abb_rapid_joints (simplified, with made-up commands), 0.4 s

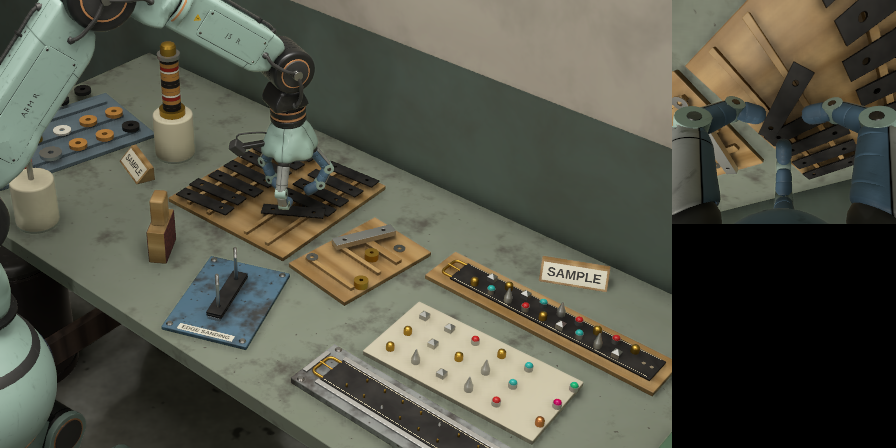R joints 23 23 94 3 50 -49, 464 -206 49, 2 -4 -100, 91 42 0, 41, tips 0 -29 133, 25 14 133, -25 14 133. Torso joints 147. Base. Camera -756 -1235 1133, 65 49 -58, 62 -78 2
MoveAbsJ [22.7,23.0,94.5,3.2,50.2,-49.3], v10, fine, tool0;
g_MoveTo 41.3;
Set_thumb [0.0,-28.7,132.7];
Set_index [24.8,14.2,132.7];
Set_middle [-25.1,14.1,132.7];
Set_torso [146.6];
Set_base [0.0,0.0,0.0];

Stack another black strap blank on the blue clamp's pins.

MoveAbsJ [22.2,23.7,94.3,2.8,49.2,-52.1], v20, fine, tool0;
g_MoveTo 41.1;
Set_thumb [0.0,-28.4,132.6];
Set_index [24.1,13.9,132.7];
Set_middle [-24.4,14.0,132.7];
Set_base [-0.1,0.0,0.0];
